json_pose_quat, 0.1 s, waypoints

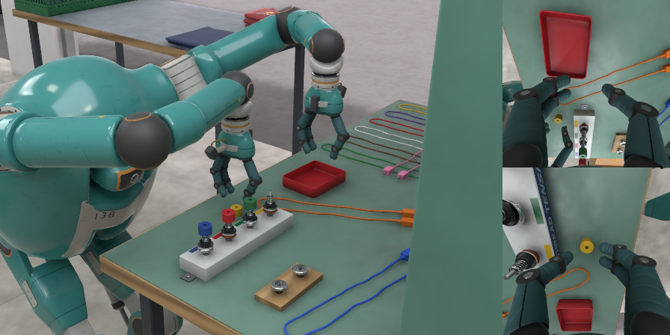R 342 156 55, 0 0 -100, -100 -2 0, 38, tips 0 -28 145, 12 27 146, -12 27 146. L 428 345 120, 0 0 -100, 100 1 0, 46, tips 0 32 146, 12 -31 147, -12 -31 147. Base. Camera 1192 -771 704, -60 68 -42, 75 66 0
{"right": {"position": [0.342, 0.156, 0.055], "rotation": [0.003, -0.714, 0.700, 0.000], "gripper": 0.038, "thumb": [0.000, -0.028, 0.145], "index": [0.012, 0.027, 0.146], "middle": [-0.012, 0.027, 0.146]}, "left": {"position": [0.428, 0.345, 0.120], "rotation": [0.002, 0.703, 0.711, 0.001], "gripper": 0.046, "thumb": [0.000, 0.032, 0.146], "index": [0.012, -0.031, 0.147], "middle": [-0.012, -0.031, 0.147]}, "base": [0.000, 0.000, 0.000]}

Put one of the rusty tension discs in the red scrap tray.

{"right": {"position": [0.347, 0.156, 0.100], "rotation": [0.002, -0.716, 0.698, 0.000], "middle": [-0.012, 0.026, 0.146]}, "left": {"gripper": 0.045}}
